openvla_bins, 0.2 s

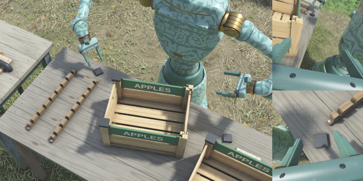R -229 -166 1900, 38 86 34, -82 48 -30, 67. L 418 -38 1628, -85 -16 51, 41 -81 42, 110. Base. Camera 1553, -2 -57 -82

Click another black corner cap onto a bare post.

131 137 137 128 130 131 155 128 128 128 128 128 128 255 128 128 128
